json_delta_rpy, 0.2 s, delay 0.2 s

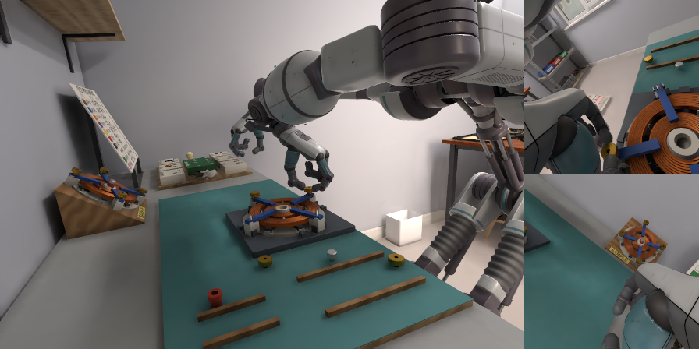R 641 -386 122, 0 1 -100, 99 16 0, 17, tips 24 32 133, 26 85 135, 9 55 92. L 581 -37 70, -1 0 -100, 65 -76 -1, 9, tips 25 -37 133, 27 -77 135, 9 -56 79. Base. Camera 923 626 313, -30 -92 -25, -94 33 -9

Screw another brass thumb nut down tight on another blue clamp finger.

{"left": {"position": {"x": -0.1, "y": 0.2, "z": -0.7}, "rotation": {"roll": 0.2, "pitch": -0.1, "yaw": 1.4}, "grip": 0.00, "thumb": {"thumb_x": -0.8, "thumb_y": 4.7, "thumb_z": 2.4}, "index": {"index_x": -1.2, "index_y": -4.6, "index_z": 2.7}}}
